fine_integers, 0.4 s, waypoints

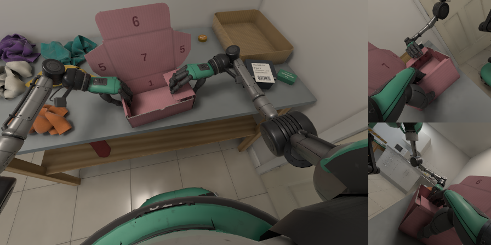R 507 -101 842, -11 58 -80, -14 79 59, 82, tips 16 -2 126, 21 95 126, 4 95 125, -13 93 121, -28 93 107. L 512 126 816, -2 -26 -97, 0 97 -26, 3, tips 16 -39 122, 21 -58 124, 4 -56 123, -12 -55 120, -27 -59 108. Base. Camera 121 -15 1286, 49 -12 -86, -20 -98 2
50736,-10061,84223,2632,-29185,-9611,8204,1564,-204,12582,2066,9548,12616,406,9452,12522,-1291,9288,12150,-2800,9321,10739,51198,12623,81635,-1,-30958,4063,306,1598,-3922,12231,2145,-5827,12449,433,-5628,12300,-1192,-5466,11988,-2707,-5943,10823,0,0,0

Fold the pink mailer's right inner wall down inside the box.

50790,-10259,83563,2686,-29723,-8190,7957,1564,96,12582,2069,9521,12620,409,9406,12526,-1296,9285,12152,-2808,9330,10726,51143,12632,81541,-26,-30953,4100,0,1498,-6922,10731,2006,-3515,11257,413,-4849,11958,-1228,-5301,11899,-2767,-5980,10876,37,-82,5
